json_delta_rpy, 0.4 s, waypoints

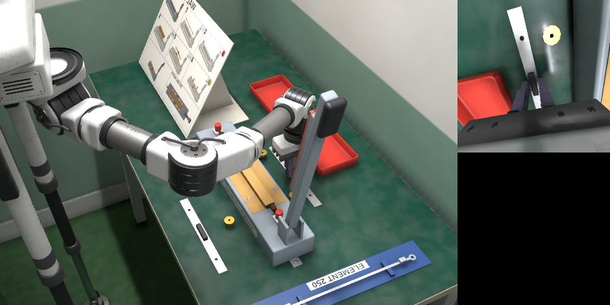R 766 -77 18, 0 0 -100, -99 -16 0, 20. Base. Camera 359 -1028 1055, 17 71 -69, 96 -27 -3

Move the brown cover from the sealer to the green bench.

{"arm": {"position": {"x": 0.0, "y": 0.1, "z": 26.0}}}
